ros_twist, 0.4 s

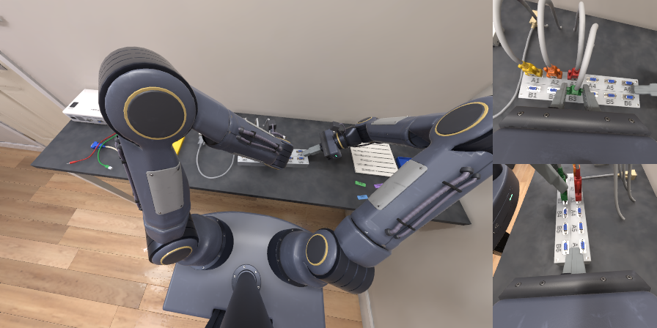R 447 -190 850, -7 72 -69, 99 11 1, 0. L 411 -30 886, 58 4 -81, 11 -99 3, 30. Camera 35 9 1433, 49 7 -87, 14 -99 0

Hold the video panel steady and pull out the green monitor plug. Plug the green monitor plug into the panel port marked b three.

right_twist: {linear: {x: 0.000, y: 0.000, z: 0.000}, angular: {x: 0.00, y: 0.00, z: 0.00}}
right_gripper: {position: 0.000}
left_twist: {linear: {x: -0.003, y: 0.000, z: -0.025}, angular: {x: 0.00, y: 0.04, z: 0.00}}
left_gripper: {position: 0.000}
